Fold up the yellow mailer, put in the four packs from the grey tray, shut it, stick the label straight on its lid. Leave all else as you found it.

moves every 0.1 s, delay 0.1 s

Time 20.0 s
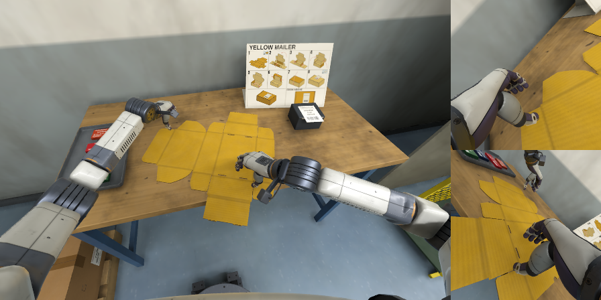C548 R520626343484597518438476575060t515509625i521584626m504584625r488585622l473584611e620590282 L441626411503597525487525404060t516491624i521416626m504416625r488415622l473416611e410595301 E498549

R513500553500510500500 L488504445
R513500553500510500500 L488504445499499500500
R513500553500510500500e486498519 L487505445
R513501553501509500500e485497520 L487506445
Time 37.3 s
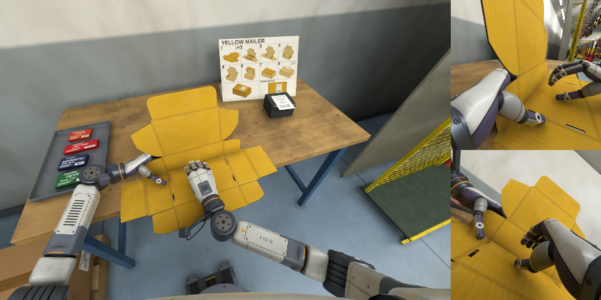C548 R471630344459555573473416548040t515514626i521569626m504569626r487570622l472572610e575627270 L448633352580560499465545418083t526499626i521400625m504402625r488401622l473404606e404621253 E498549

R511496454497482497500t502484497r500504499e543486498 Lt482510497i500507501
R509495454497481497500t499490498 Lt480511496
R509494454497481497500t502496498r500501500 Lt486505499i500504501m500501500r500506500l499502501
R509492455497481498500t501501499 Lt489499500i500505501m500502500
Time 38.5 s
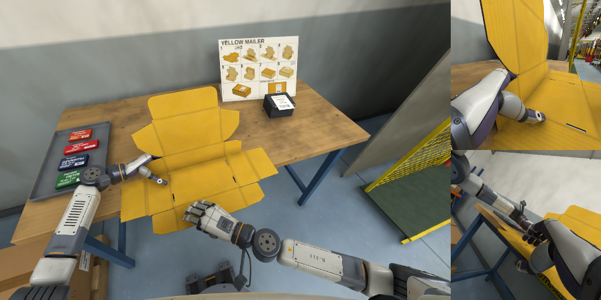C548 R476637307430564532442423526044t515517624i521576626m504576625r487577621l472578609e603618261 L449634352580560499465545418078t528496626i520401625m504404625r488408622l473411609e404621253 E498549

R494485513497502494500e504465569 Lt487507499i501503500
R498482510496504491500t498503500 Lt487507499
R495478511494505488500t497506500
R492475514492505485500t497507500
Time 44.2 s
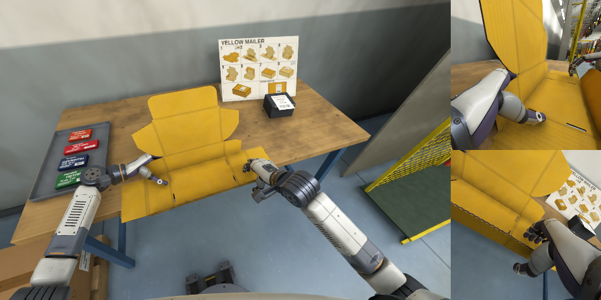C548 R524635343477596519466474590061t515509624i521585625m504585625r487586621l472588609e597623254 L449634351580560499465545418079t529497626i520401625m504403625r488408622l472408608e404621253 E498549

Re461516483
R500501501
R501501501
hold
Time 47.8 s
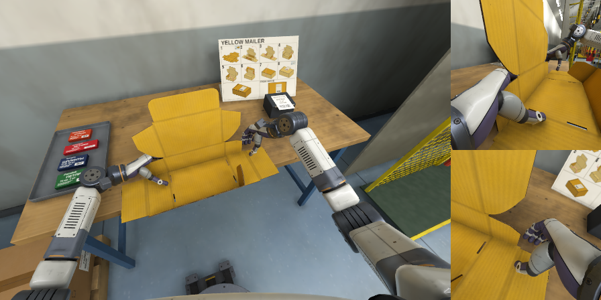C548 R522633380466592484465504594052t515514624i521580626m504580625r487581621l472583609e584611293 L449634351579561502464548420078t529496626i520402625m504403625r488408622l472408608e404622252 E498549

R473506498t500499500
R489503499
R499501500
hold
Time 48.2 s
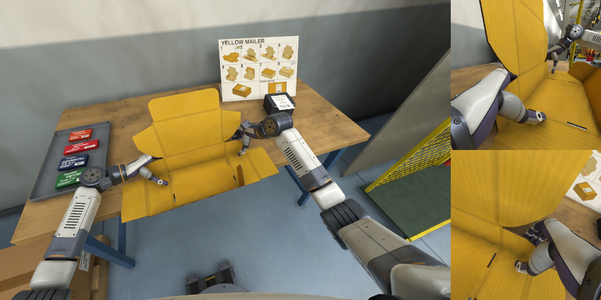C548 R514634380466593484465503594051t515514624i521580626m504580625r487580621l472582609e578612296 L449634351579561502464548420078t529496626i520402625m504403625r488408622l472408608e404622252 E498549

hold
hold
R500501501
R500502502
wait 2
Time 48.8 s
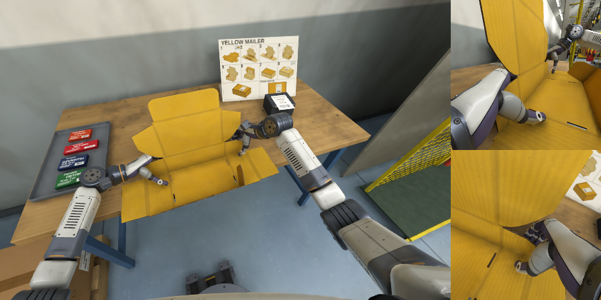C548 R514634380466593484465503594051t515514624i521580626m504580625r487580621l472582609e578612296 L449634351579561502464548420078t529496626i520402625m504403625r488408622l472408608e404622252 E498549

hold
R509499489
R517498477501501498500
R518498467505501494500
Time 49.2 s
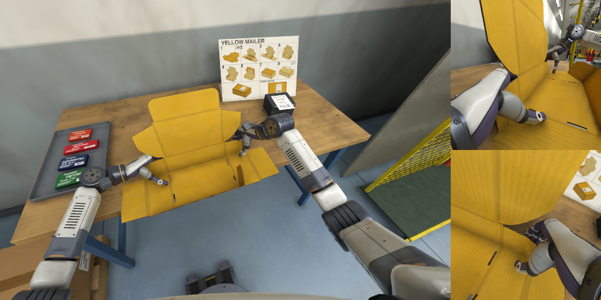C548 R516634377466593484465503594051t515514624i521580626m504580625r487580621l472582609e579612295 L449634351579561502464548420078t530496626i520402625m504403625r488408622l472408608e405622251 E498549

R509498464508500491500
R498498463510500489500
R488499464509500489500
R479499468507500490500 Lt485508499i500499500m500499500r500493500l500493497
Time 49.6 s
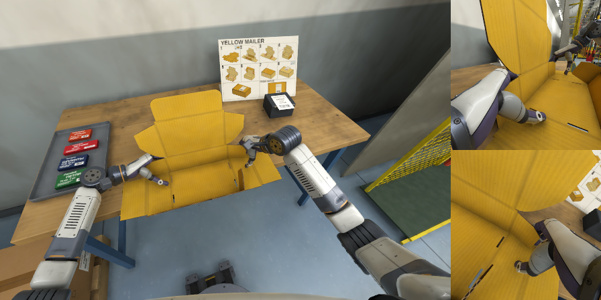C548 R519633364478597496467496594052t515514624i521581626m504580625r487580621l472582609e587616284 L449634351579561502464548420077t530496626i521403625m504403625r488408622l472408608e404622252 E498549

R472500474504500491500 Li500501500m500501500r500498500l500496498
R465500483502500492500i500499500 Lr500502500l500502501
R459502490501499493500i501498500 Li500499500m500499500r500497500l500498499
R455503498
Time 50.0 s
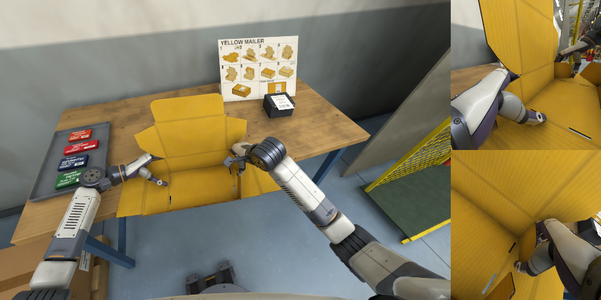C548 R509632355489599503469494595053t516513624i518582625m504580625r487580621l472582609e582620282 L449633351579561502464548420080t529499625i521404625m504404625r488407622l472405607e404622252 E498549

R457505504
R469504506t500504500i503499500m500499500 Lt488503500m500499500
R491502504t501509500i501499500m500497500 Lt485505499
R518500498t501506500i501500500m500498500 Lt483507499
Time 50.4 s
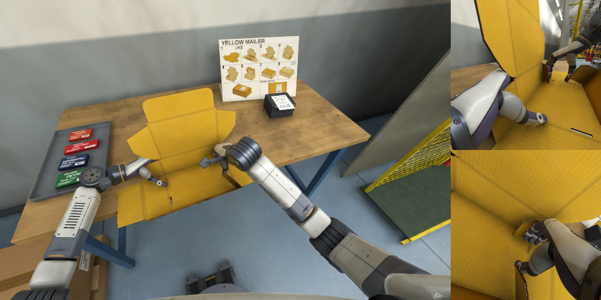C548 R497633356491600502467495594049t515515624i521579625m504579625r487580621l472582609e571620286 L449634351579561501464548420083t531500625i521402625m504402625r488402622l473403606e405622252 E498549

R537499494500499501500t500502500i500499500 Lt480507498
R547499502498500504500t500497500m500501500 Lt478507498
R547501512498500507500i500501500l500501500 Lt475508497
R540499515505500507500t500491501i500507501m500507501r500506501l500506499 Lt473508497
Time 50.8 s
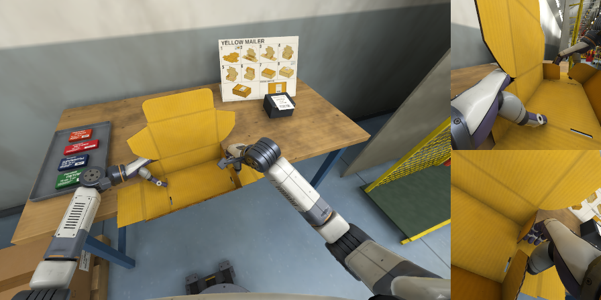C548 R510633356488599502466495594044t515519624i521578625m504578625r487580621l472582609e580620283 L449633351579561502464548420084t529501624i521402625m504402625r488402622l472403606e404622252 E498549

R532498509513501506500t500480501i500514502m500517501r500513501l500512497 Lt471508497
R527495503519501505500t500476500i500521500m500524500r500523500l500518494 Lt469508496
R527494500520502504500t500479498i500519498m500519499 Lt465508495
R526493496520502504500 Lt467509494
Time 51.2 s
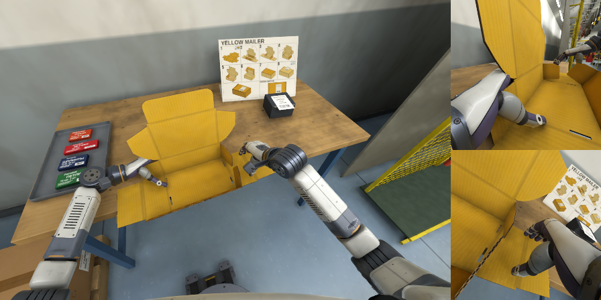C548 R523631359480596520468475591084t515498625i521595627m504598626r487598622l472597606e592620273 L449633351580561501465548420085t527502625i521402625m504402625r488402622l472403606e404622252 E498549

R524493492519502504500l500503499 Lt466509494
R521493486519502504500r500501500l500502499e520499452 Lt465509493
R519493483520502504500i500501500e514500449 Lt466510493
R518494481520502504500e506501445 Lt465510493i501500501
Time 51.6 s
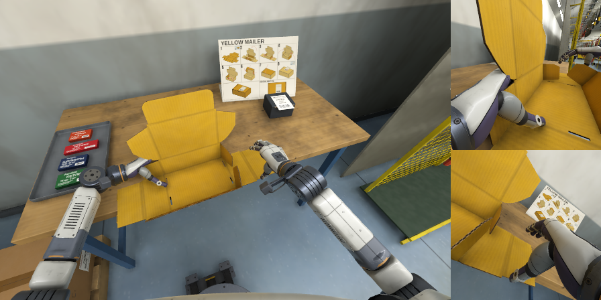C548 R532627356476586545473450582096t515490623i521604625m504604625r487605622l472602603e601620256 L449633351580560501465548419086t525503625i520402625m504402625r488402622l472403606e404622252 E498549

R518497482520502504500e496503443 Lt464510492
R516505486519502504500e484506445
R513516493519502503500 Lt464511491
R505524507516501503500 Li501500500
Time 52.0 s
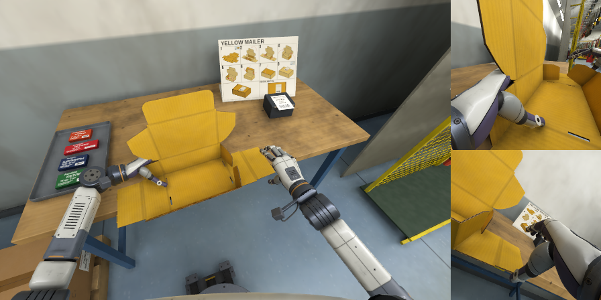C548 R539626349473569567478428566096t515490623i521604625m504604625r487605622l473600605e601621235 L449632351580560501465547419086t524503625i521401626m504402625r488402622l472403606e404622252 E498549

R497525521513501502500 Lt465512491
R492518527 Lt465512490i501500499
R492509524503501501500
R495502514
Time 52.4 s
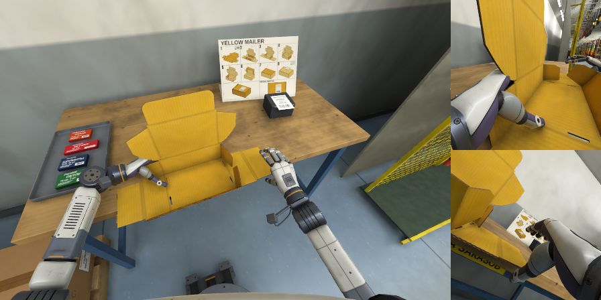C548 R538633356472557577480418554096t515490623i521604625m504604625r487605622l473600605e588626230 L450632351580560501465547419087t524504625i522402626m504402625r488402622l472403606e404622252 E498549

R497501506 Lt467512491
Lt468512491
hold
Lt469512491i499500500
Lt469511492
Lt469510492
R498501503 Lt470509493
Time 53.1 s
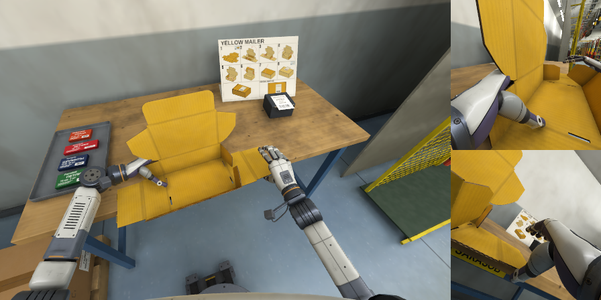C548 R538633358472557577481418554096t515490623i521604625m504604625r487605622l473600604e586627233 L450632351580560501465548419087t524504625i521401625m504402625r488402622l472403606e404622252 E498549

Lt471509493
hold
Lt472509493
Lt473510494
Lt474510494
R496495502499499499500 Lt475510494
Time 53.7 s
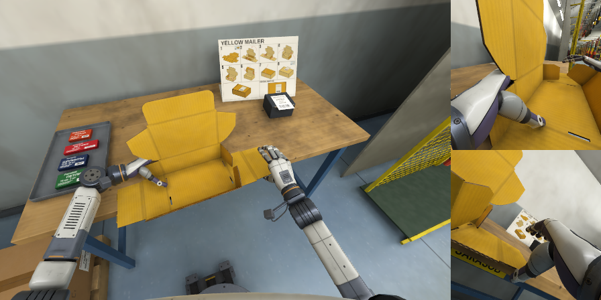C548 R537633358472557577481418554096t515490623i521604625m504604625r487605622l473601604e586628233 L450633351580561501465548419087t525503625i521401625m504402625r488402622l472403606e404622252 E498549

R490484502498497499500 Lt475511494
R487472502497496499500 Lt476511495
R488466502496497499500 Lt477511495
R489463502494497501500 Lt478511495
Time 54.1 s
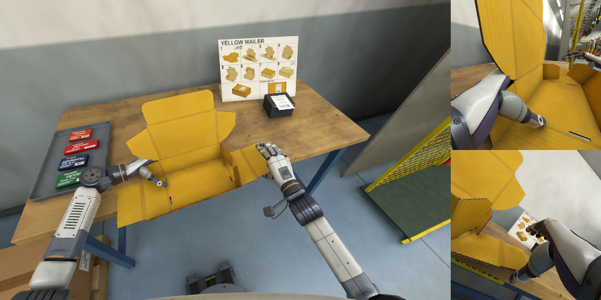C548 R535627358470559575478419555096t514489623i521604625m504604625r487605622l473601604e591626236 L449633351579561501465548419086t526503624i521401625m504402625r488402622l472403606e404622252 E498549

R487465500492496505500 Lt479512495
R484466498491498510500t502502501 Lt480512495
R482469497490502513500t502503501 Lt480512495
R478473494491506515500 Lt481512496
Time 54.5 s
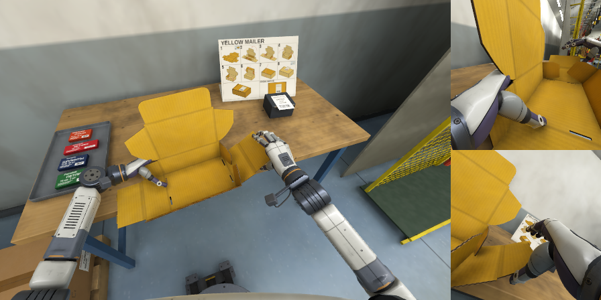C548 R530613357464564568481423561096t514487623i521604625m504604625r487605622l473601604e598623245 L449633351579561501465548419087t528504624i521401625m504402625r488402622l472403606e404622252 E498549

R476477492492509516500t502505501 Lt482512496
R479492492494508513500 Lt483512496
R486511494497505507500 Lt484512496
R494525493t501503500 Lt485512496
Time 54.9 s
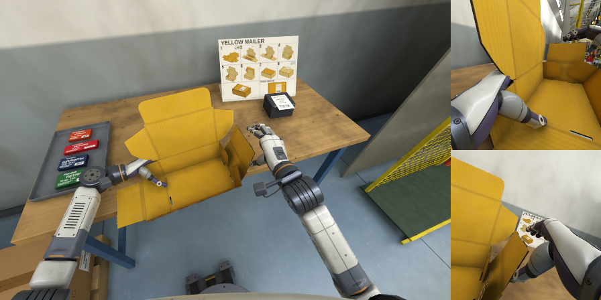C548 R521604354457563565502429570096t515491623i521604625m504604625r487605622l472601604e582630244 L449633351579561502465548420087t529504624i521401625m504402625r488402622l472403606e404622252 E498549

R498527489
R500522483 Lt485512496
R501518477t502500500
R501515474t502499500
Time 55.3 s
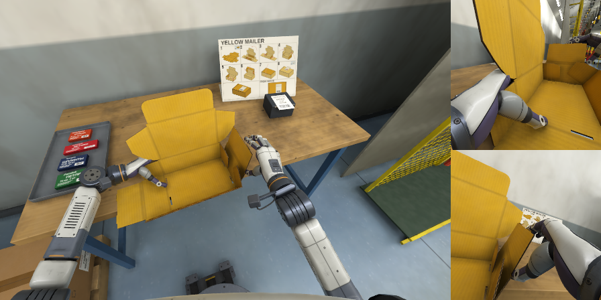C548 R520613349457563565504429571094t514495623i521604625m504604625r487605622l472601604e577630234 L449633351579561502464548420087t530504624i521401625m504402625r488402622l472403606e404622252 E498549

R500513474t502499500 Lt484512496
R493510478t499496500
R482505484 Lt483512497
R477500493t499499501i500496501m500498500r500497500l500499500
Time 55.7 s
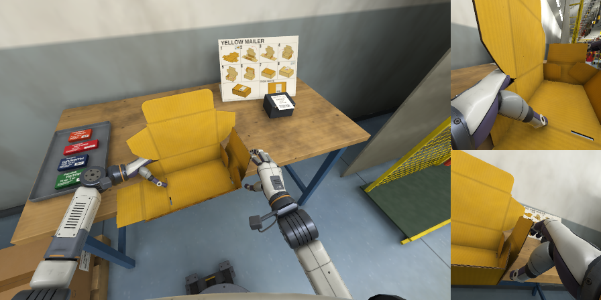C548 R520618339457562565504429571096t516493623i521604625m504604625r487605622l472602604e576628220 L449633351579561502464548420087t530504623i521401625m504402625r488402622l472403606e404622252 E498549

R481495503501500500500
R488494510502499499500t500504501m500499500r500495500l500498501 Lt484512496
R491494512504498499500t500514502i500497501m500498500r500496500l499499500
R491496510505495498500t500516502i500496501m500497500
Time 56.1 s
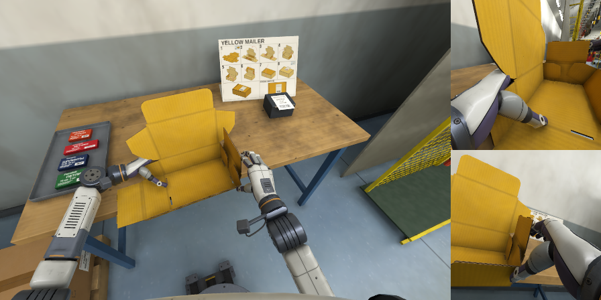C548 R513616339457562566504428569095t515491624i520600626m504602625r487601622l473598606e569629220 L449633351579561502465548420087t530504624i521401625m504402625r488402622l472403606e404622252 E498549

R491498507506491497500t500509501i501499500m500499500r500498500
R493500505505486496500t501505500i501499500m500498500r500498500l499502499
R494502502503483496500t501503500i501500500r500497500l499502499
R494502501500481496500t501504500i500499500m500498500r500497500l499501499
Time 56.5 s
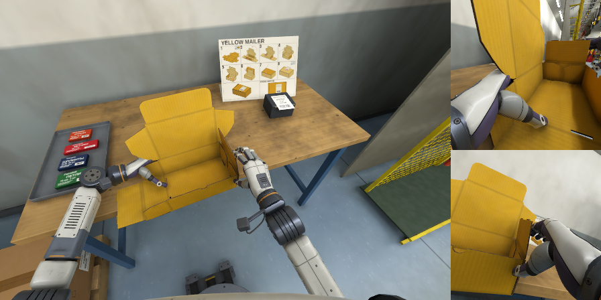C548 R510615341452559565494423564083t514501625i520598626m504600625r487598622l473595607e578630228 L449633351579561502465549420087t530504623i521401625m504402625r488402622l472403606e405622252 E498549

R494502501498480496500i500498500m500498500r500497500 Lt483512496
R494503502497479495500t502504500
R494503502496479495500t502504500i501498500m500498500r500498500l500502499
R494503502496480494500t502505500i502497500m500498500r500498500
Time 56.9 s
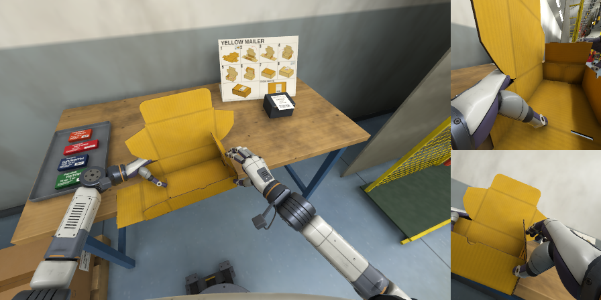C548 R507616340440562550472425560080t513503625i519597626m504598625r487594622l473592608e602620248 L449633351579561502465548420087t530504623i521401625m504402625r488402622l472403606e404622252 E498549

R493503502495481494500m500497500r500498500l500501500
R492504502494482492500t501505500i502497500r500498500
R492504502493484490500t501506500i501496500m500497500r500497500l499501500
R493505502493487487500l499499500
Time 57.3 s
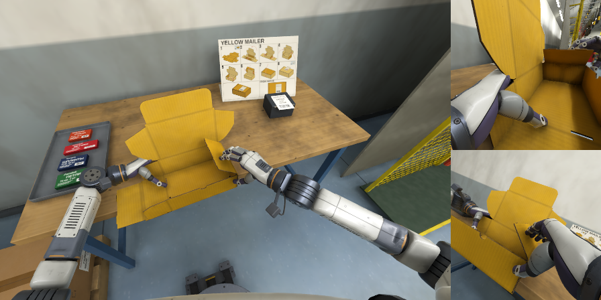C548 R505617340436570530452432555075t515505625i520595626m504595625r488592622l473592608e618601271 L449633351579561502465548420087t530504623i521401625m504402625r488402622l472403606e404622252 E498549

R493505501493490485500t500506500i501496500m500497500r500497500l500498501
R493506501494492482500t500506500i501496500m500497500r500497500l500498501
R493506500496495481500t500506500i501496500m500497500l500499500
R494506499499498479500t500506500i501496500m500497500r500497500
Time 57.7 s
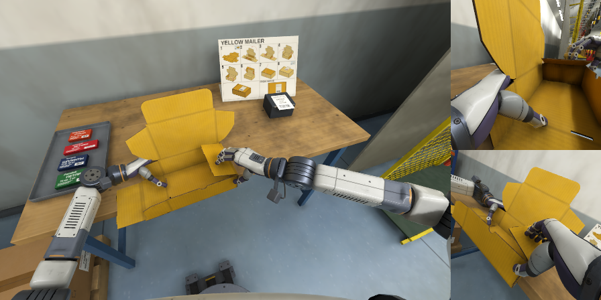C548 R504620340448584515432449553070t515507625i520591625m504593625r488589622l473590609e620582289 L449633351579561502465548420087t530504623i521401625m504402625r488402622l472403606e404622252 E498549

R494506498502501479500t500506500m500496501l500498500
R495506498505503479500t500507499i500496500m501495500r500497500l500498500
R496506498506503480500t500508499i500496500m501494500r500496500l500497500
R496506498506502480500t500509499i500495500m501493500r500495500l500497500
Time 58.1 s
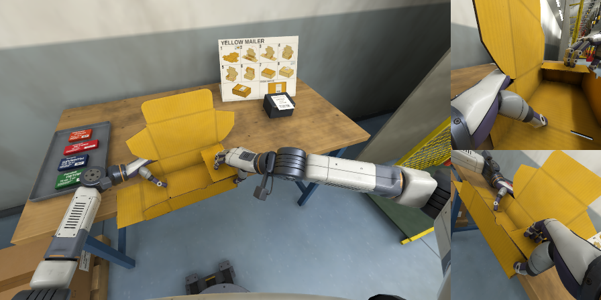C548 R503621339472595517421468552063t516512625i521587625m503592625r487588622l473587609e615579297 L449633351579561502465548420087t530504623i521401625m504402625r488402622l472403606e404622252 E498549

R496506498506501480500t500510499i500494500m500492500r500494500l500497500
R498506498504497483500t500511499i500494500m500492500r500493500l500497500
R501506499500491489500t500512499i500494500m500492500r500493500l500496500
R505505501495486495500t500512498i500494499m500491499r500493500l500496500
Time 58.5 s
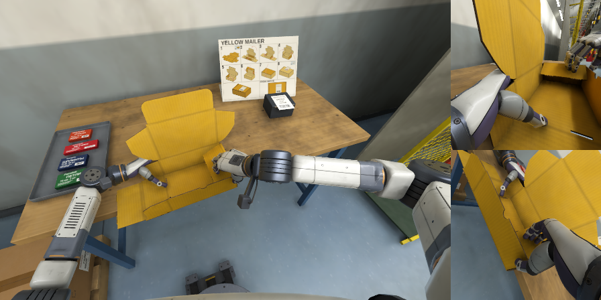C548 R503623338497597525415484550049t516519624i521580625m504587625r487584622l473583609e608579304 L449633351579561502465548420087t530504623i521401625m504402625r488402622l472403606e404622252 E498549

R507505501493483497500t500513498i500493499m500491499r501492500l500495500
R507505503492483498500t499508498r501491500l500495500 L501510499
R505505504492483498500t498502500i500498500m500496500r501493500l500495500e503478506
R505504505492483499500t497497501i500501501r500499500
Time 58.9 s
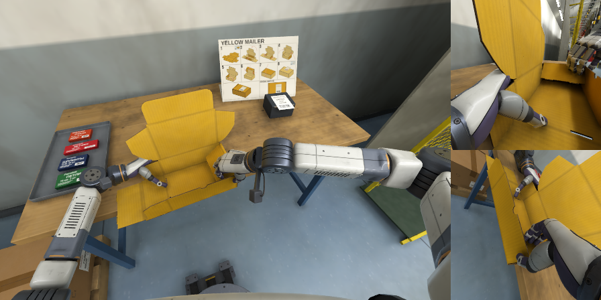C548 R505624338498598518406492532030t518530622i521573625m504577624r487580622l473578609e610572306 L449633351579561502465548420087t530504623i521401625m504402625r488402622l472403606e404622252 E498549

R505504506493483499500t497494502i500503501m500500501r500499500
R504505507493482499500t497494501
R501505508494482498500t497495501i500502500m500501501r500499500
R499505509495482498500t497495501i500502500
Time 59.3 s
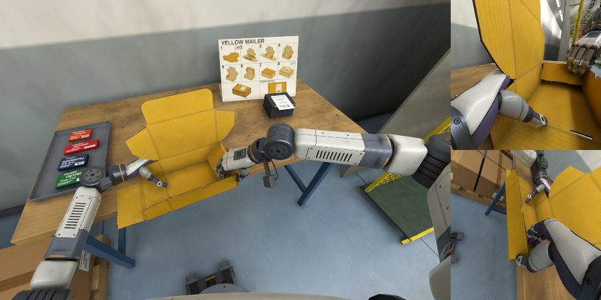C548 R507625338497600508401496510034t518527624i521575625m504577625r488579622l473575609e609565308 L449633351579561502465548420087t530504623i521401625m504402625r488402622l472403606e404622252 E498549

R497504510497482498500
R495505510497481498500t497497500
R495505511497481497500t497497500i500502500l500503500 Li501501501
R495504509497485498500t497495500i500503500m500501500r500501500l500506500
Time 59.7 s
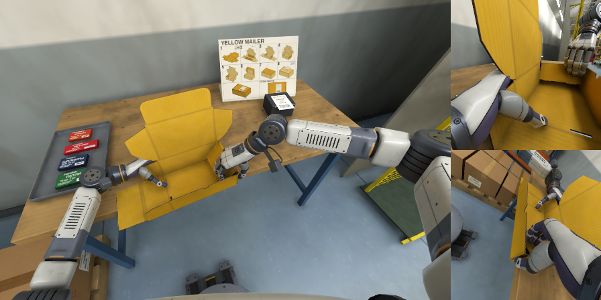C548 R507626341498600502401499485042t518520625i521576625m504578626r488579622l473575609e604566312 L449633351579561502465548420087t530504623i520401625m504402625r488402622l472403606e404622252 E498549

R496503506499491499500t499495500l500507500
hold
Li501501500
hold
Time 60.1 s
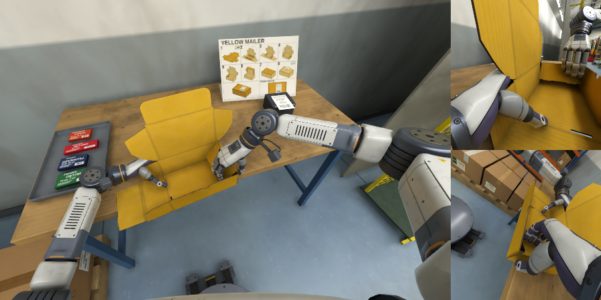C548 R506627343500600500404500471049t515515625i521579625m504580626r488579622l473581609e599568315 L449633351579561502465548420087t530504623i521401626m504402625r488402622l472403606e405622251 E498549

Rt500502500r500497500l500497500
R497503507500495500500t500506500i500497500m500498500r500494500l500494500 Li501502500
R495505514500490500500t501509499i500496499e483500509
R494508516499488500500i500496500r500499500e479502510
R496509513499491500500t500507499i500496500m500497499r500499500l500497500
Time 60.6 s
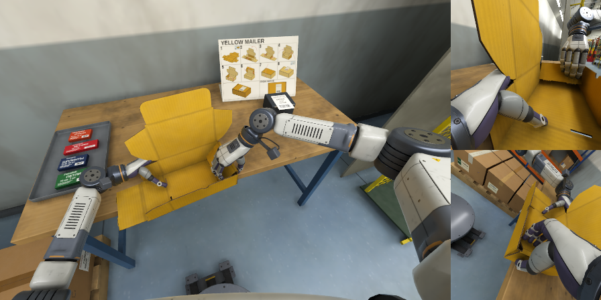C548 R505627345499600500406500465044t515519624i521577625m504579626r488576622l473577609e596568316 L449633351579561502465548420087t530504623i521401625m504402625r488402622l472403606e404622252 E498549

R499511508500495500500m500497499r500498500
R501511505t499507499i500495499m500496499r500498500
R502510503t499508499i500495499m500497500l500498500 Li501502501
R502508503t500508499i500494499m500497500r500498499l500498500
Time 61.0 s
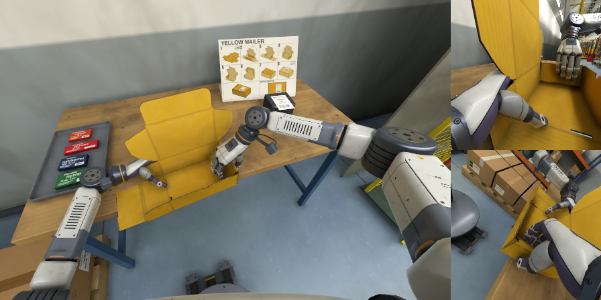C548 R505631348499600500410499457036t515524624i521574625m504576625r488574622l473574609e591570318 L449633351579561502465548420087t530504623i521402625m504402625r488402622l472403606e404622252 E498549

R502505503t500508499i500495500m500497500l500497500
R502502502t501509498i499494499m500496499
R502501502t501509498i499494499m500496500r500499500l500497500
R502500502t501510498i499492499m500496500l500497500
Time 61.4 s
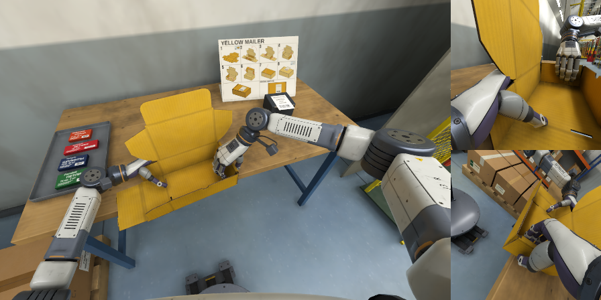C548 R505632349499600500410500457027t515529623i521570625m504572624r488572621l472571609e592571317 L449633351579561502465548420087t530504623i521402626m504402625r488402622l472403606e404622251 E498549

R502499503t501510498i500492499
R502498502t501510497i500491498m500496499r500499500l500498500
R502498503t500512497i500490498m500495499l500497500
R503498503t500512496i500488497r500499500
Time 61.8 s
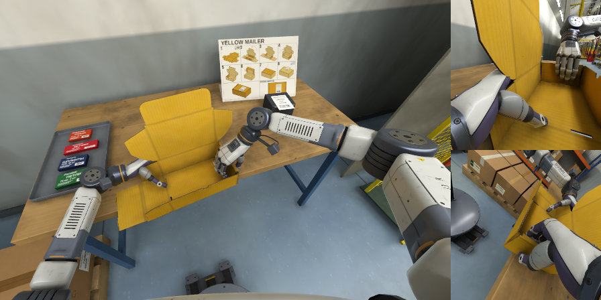C548 R506632349499600500410500457020t516533623i521568625m504569625r488571621l472568609e592571317 L449633351579561502465548420087t530504623i521402626m504402625r488402622l472403606e404622251 E498549

R504498503t501512496m500494499r500498500
R504498503t501513496i499486496m500493498l500498500
R504497503t501513496i499485496m500492498r500498500
R503497503t501514495i499484495m500492497r500498500
